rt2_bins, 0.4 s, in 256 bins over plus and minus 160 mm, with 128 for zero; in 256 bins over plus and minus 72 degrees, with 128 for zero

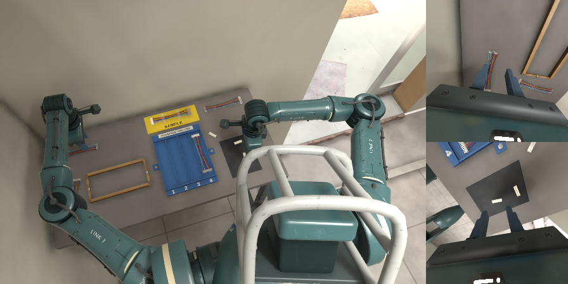R 401 -98 881, 0 1 -100, 98 -19 0, 39. L 585 419 875, -2 0 -100, -100 2 2, 38. Base. Camera -9 158 1812, 44 -14 -89, -30 -95 1

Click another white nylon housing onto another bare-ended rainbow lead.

0 127 127 124 128 128 127 165 138 131 121 128 128 128 168 128 128 128
